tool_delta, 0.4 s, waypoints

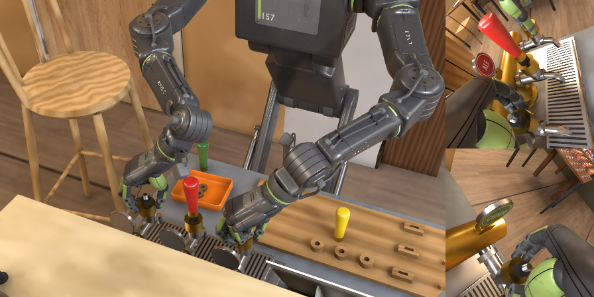R -175 834 802, 0 100 0, -100 0 -3, 30, tips 14 24 124, 24 69 125, 6 69 125, -10 43 56, -22 42 51. L 26 833 712, 0 100 1, 100 0 5, 29, tips 17 -25 124, 24 -69 125, 6 -70 125, -10 -43 56, -22 -42 51. Base. Camera 985, -1 65 76, 100 2 0

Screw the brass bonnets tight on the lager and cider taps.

R500500499499500496502t500498500i500502500m500502500r499500499l500500500 L499499499501500498502t500502500i500498500m500498500r500500500l500500500 B500500500
